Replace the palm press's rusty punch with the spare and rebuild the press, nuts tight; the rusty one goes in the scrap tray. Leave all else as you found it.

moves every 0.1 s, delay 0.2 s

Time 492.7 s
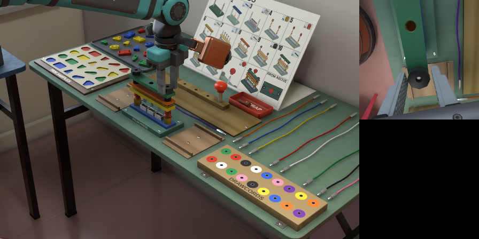C532 R494676568500600499552501585036

R499499500501429501500
R499499499501429500500
R499499499500429500500
R499499499500429500500
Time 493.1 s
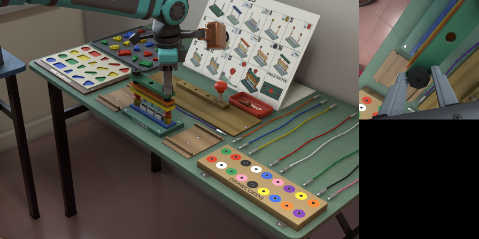C532 R494676568500600500474500597036

R499499500500429500500
R500499500500429501500
R500498499500429501500
R500498499500429501500
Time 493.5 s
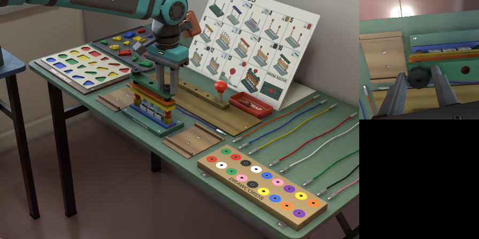C532 R493676568500600499412501548036

R499499499500429501500
R499499500500429501500
R499499500500429501500
R499499500500430501500
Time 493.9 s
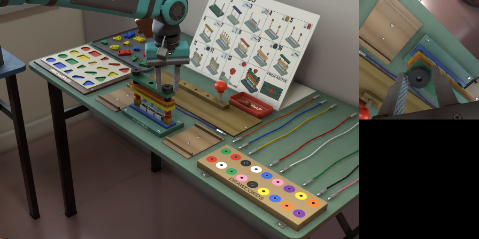C532 R494676568500600500405500469036

R499499499500430500500
R499499499500429500500
R500499499500429500500
R500499500499429500500
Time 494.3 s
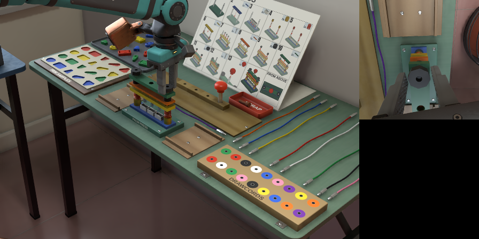C532 R493676568500600500457500410036

R500499500499441500500
R499499500499463500500
hold
R499498499500496500500
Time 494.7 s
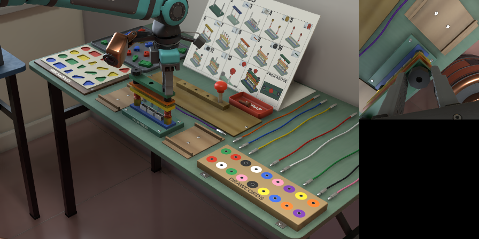C532 R494676568500600500531500405036

hold
hold
R499499500
hold
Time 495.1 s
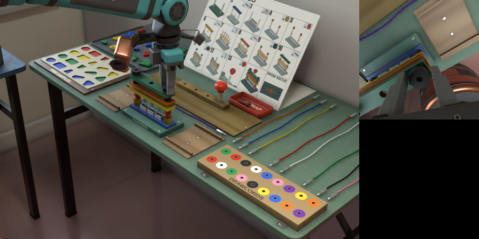C532 R494676568500600500538500408036

hold
hold
R499499500
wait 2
R499499500500507500500
R499499499500514500479
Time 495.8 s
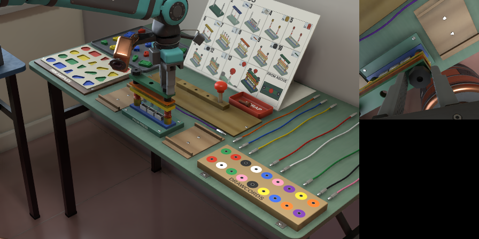C532 R493676568500600500538500407036

R499499499500514500500
R499499500
hold
R499499500500504500500
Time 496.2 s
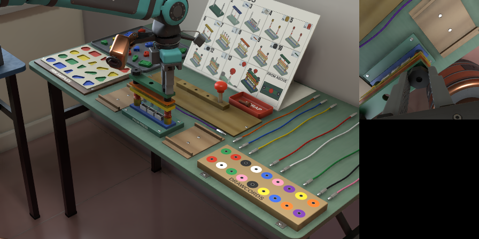C532 R494676568500600500526500403028

R499499500500522500500
R499499500500544500500
R499499500500562500500
R499499500500569500500
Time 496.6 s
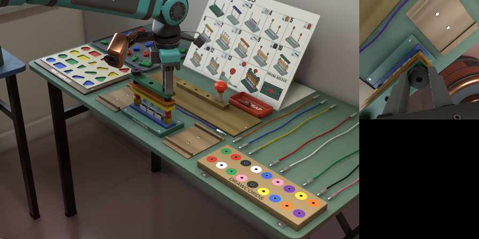C532 R494676568500600500506500400028

R499499500500571500500
R499499500500571500500
R499499500500571500500
R499499500500571499500
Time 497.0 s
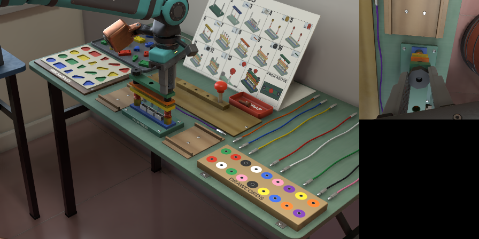C532 R494676568500600500433500426028

R499499500500571499500
R499499500500571499500
R499499500500571499500
R499499500500571499500
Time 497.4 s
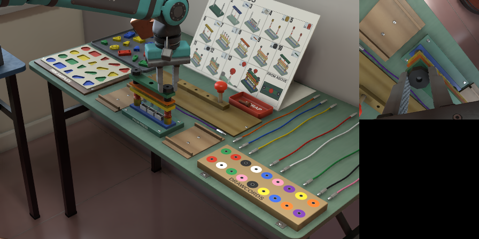C532 R494676568500600500400500498028

R499499500500571500500
R499499500500571500500
R499499500500571500500
R499499500500571500500
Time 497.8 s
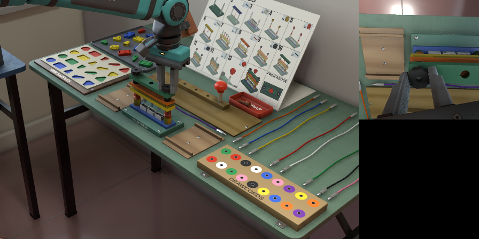C532 R494676568499600500430499571028

R499499500499571500500
R499499500499571500500
R499499500499571500500
R499499500499569500500
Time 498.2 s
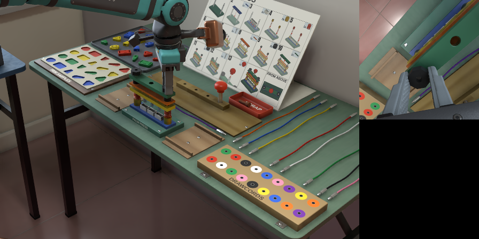C532 R494676568500600500503500600028

R499499500499556500500
R499499500499540500500
R499499500500527500500
R499499500500522500500
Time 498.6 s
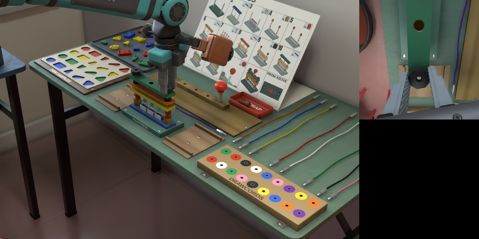C532 R494676568500600500565500576028

R499499500500521500500
R499499500500521500500
R499499501500522500500
R499499501500521500500
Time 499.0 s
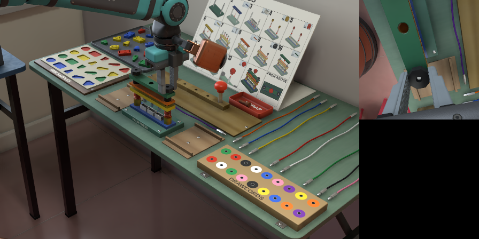C532 R494676568500600500582500558028

R499499501500517500500
R499499500500513500500
R499499500500510500500
R499499500500509500500
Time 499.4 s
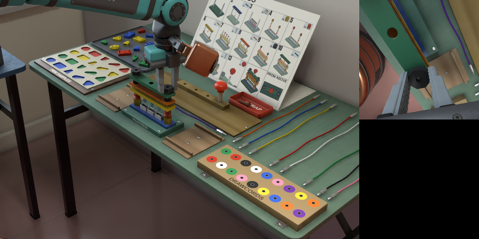C532 R494676568500600500591500540028

R499499500500508500500
R499499501500508500500
R499499500500498500500
hold
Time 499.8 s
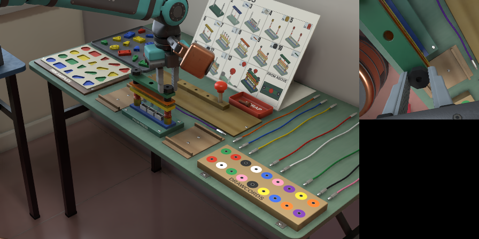C532 R494676568500600500594500533028

hold
hold
hold
R499499500500498500514
